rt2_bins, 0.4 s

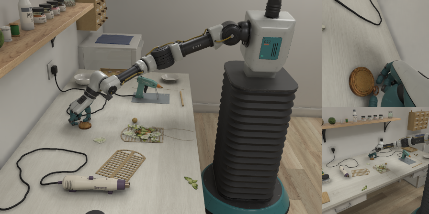R 270 -856 -4, -11 -12 -99, 71 -71 1, 15, tips 17 26 106, 17 68 107, 6 43 74, -10 40 66, -22 39 60. Camera 1586 -466 739, -90 -2 -44, -3 100 3

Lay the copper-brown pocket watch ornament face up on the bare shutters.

0 128 128 129 128 128 128 233 128 129 128 128 126 128 128 128 128 128 128 128 128 128 128
